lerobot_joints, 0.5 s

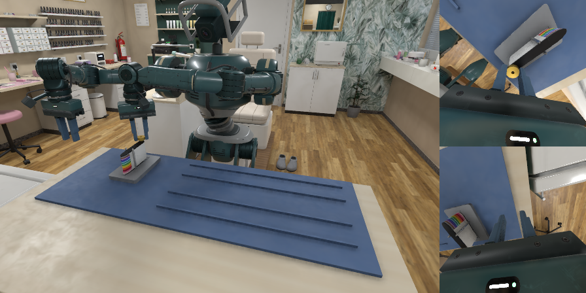R joints 95 57 -81 87 -88 103 -149, 496 -351 128, 1 0 -100, -1 -100 0, 30. L joints 98 -14 -86 69 -83 95 -59, 394 -162 110, 0 0 -100, 60 -80 0, 24. Torso joints 352. Base. Camera 1073 310 442, -87 -25 -43, -27 96 0
{"right_j1.pos": 94.8, "right_j2.pos": 57.5, "right_j3.pos": -80.6, "right_j4.pos": 86.9, "right_j5.pos": -88.0, "right_j6.pos": 103.1, "right_j7.pos": -149.4, "right_grip.pos": 27, "left_j1.pos": 98.4, "left_j2.pos": -14.4, "left_j3.pos": -86.1, "left_j4.pos": 68.7, "left_j5.pos": -82.8, "left_j6.pos": 94.6, "left_j7.pos": -59.2, "left_grip.pos": 22, "t1.pos": 351.8, "forward.pos": 0.0, "left.pos": 0.0, "turn_left.pos": 0.0}

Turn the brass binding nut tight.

{"right_j1.pos": 94.7, "right_j2.pos": 57.5, "right_j3.pos": -80.6, "right_j4.pos": 86.9, "right_j5.pos": -88.0, "right_j6.pos": 103.1, "right_j7.pos": -149.4, "right_grip.pos": 27, "left_j1.pos": 97.1, "left_j2.pos": -14.6, "left_j3.pos": -84.5, "left_j4.pos": 68.6, "left_j5.pos": -84.7, "left_j6.pos": 96.1, "left_j7.pos": -127.2, "left_grip.pos": 0, "t1.pos": 351.9, "forward.pos": 0.0, "left.pos": 0.0, "turn_left.pos": 0.0}
